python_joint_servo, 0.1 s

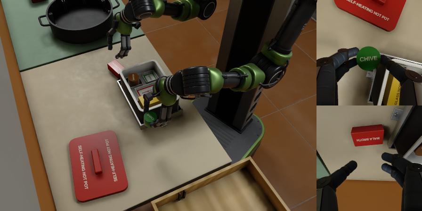R joints 7 -16 136 -40 -93 -93, 412 -331 121, 42 -5 -91, 12 99 0, 46, tips 0 -32 145, 12 31 147, -12 31 147. L joints -15 10 109 44 -90 95, 558 3 131, 40 -18 -90, -23 -97 9, 37, tips 0 27 145, 12 -27 146, -12 -28 147. Torso joints 618. Base. Camera 983 417 947, -46 -41 -79, -67 74 0
right.servo_j([0.117, -0.287, 2.370, -0.701, -1.631, -1.619])
right.gripper.move(0.046)
right.move_thumb(0.000, -0.032, 0.145)
right.move_index(0.012, 0.031, 0.147)
right.move_middle(-0.012, 0.031, 0.147)
left.servo_j([-0.263, 0.169, 1.898, 0.767, -1.568, 1.654])
left.gripper.move(0.037)
left.move_thumb(0.000, 0.027, 0.145)
left.move_index(0.012, -0.027, 0.146)
left.move_middle(-0.012, -0.028, 0.147)
torso.move(0.618)
base.move(0.000, 0.000, 0.000)

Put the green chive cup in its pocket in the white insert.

right.servo_j([0.118, -0.287, 2.370, -0.700, -1.631, -1.619])
right.gripper.move(0.047)
right.move_index(0.012, 0.032, 0.147)
left.servo_j([-0.389, 0.149, 1.984, 0.805, -1.659, 1.668])
left.gripper.move(0.022)
left.move_thumb(0.000, 0.017, 0.143)
left.move_index(0.012, -0.018, 0.144)
left.move_middle(-0.012, -0.018, 0.145)
